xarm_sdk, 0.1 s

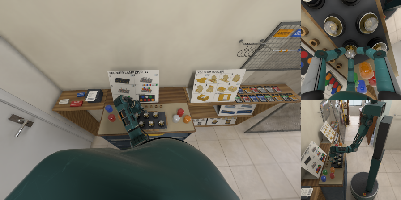R 376 291 76, 0 0 -100, -83 56 0, 33, tips 0 -25 151, 23 13 152, -20 12 151. Base. Head 25 55. Camera 95 31 801, 51 24 -82, 43 -90 0
arm.set_servo_cartesian([376.1, 290.6, 76.5, -179.9, 0.0, -124.1])
arm.set_gripper_position(189)
arm.move_thumb(0.0, -24.6, 151.4)
arm.move_index(22.6, 13.0, 151.8)
arm.move_middle(-20.5, 11.8, 150.9)
base.move(0.0, 0.0, 0.0)
head.move(25.5, 55.3)

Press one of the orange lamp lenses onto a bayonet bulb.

arm.set_servo_cartesian([371.4, 300.6, 90.4, -179.9, 0.0, -123.6])
arm.set_gripper_position(229)
arm.move_thumb(0.0, -29.6, 152.4)
arm.move_index(25.6, 15.0, 152.8)
arm.move_middle(-25.5, 14.8, 152.9)
head.move(25.4, 55.3)
